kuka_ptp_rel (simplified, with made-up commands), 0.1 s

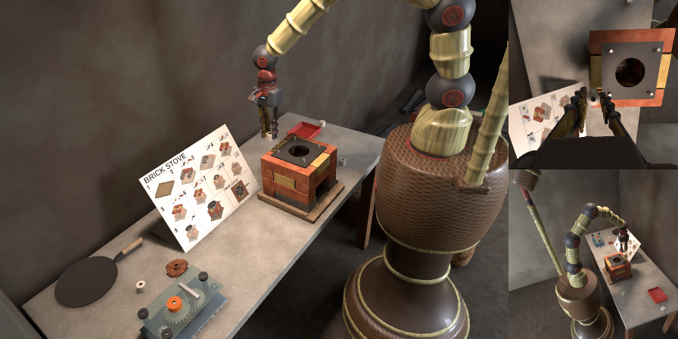R joints 4 12 32 91 0 44 112, 588 -40 277, 1 -1 -100, -90 44 -1, 25. Torso joints 256. Base. Camera 356 1072 949, 21 -78 -59, -98 -20 -9

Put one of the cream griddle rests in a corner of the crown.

PTP_REL {A1 -0.76, A2 -0.83, A3 0.50, A4 1.20, A5 0.00, A6 -0.86, A7 0.76}
GRIP(18.0)
